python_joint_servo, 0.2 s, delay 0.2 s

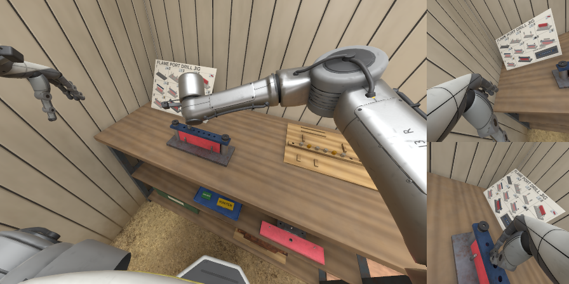R joints 105 14 -92 92 64 -59 83, 606 249 127, 0 0 -100, 88 48 0, 2, tips 16 37 134, 18 63 135, 7 49 68, -11 47 60. L joints -10 81 49 130 79 -102 46, 415 561 284, 0 0 -100, -94 -35 0, 104, tips 9 10 133, 25 -112 135, 6 -113 135, -11 -113 131. Torso joints 659. Base. Camera 134 23 512, 70 17 -69, 24 -97 0
right.servo_j([1.833, 0.247, -1.605, 1.600, 1.114, -1.031, 1.455])
right.gripper.move(0.002)
right.move_thumb(0.016, 0.037, 0.134)
right.move_index(0.018, 0.063, 0.135)
right.move_middle(0.007, 0.049, 0.068)
right.move_ring(-0.011, 0.047, 0.060)
left.servo_j([-0.181, 1.420, 0.863, 2.262, 1.374, -1.776, 0.798])
left.gripper.move(0.104)
left.move_thumb(0.009, 0.010, 0.133)
left.move_index(0.025, -0.112, 0.135)
left.move_middle(0.006, -0.113, 0.135)
left.move_ring(-0.011, -0.113, 0.131)
torso.move(0.659)
base.move(0.000, 0.000, 0.000)

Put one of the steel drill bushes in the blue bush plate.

right.servo_j([1.820, 0.242, -1.613, 1.600, 1.095, -1.029, 1.465])
right.gripper.move(0.000)
right.move_thumb(0.019, 0.050, 0.130)
right.move_index(0.019, 0.052, 0.132)
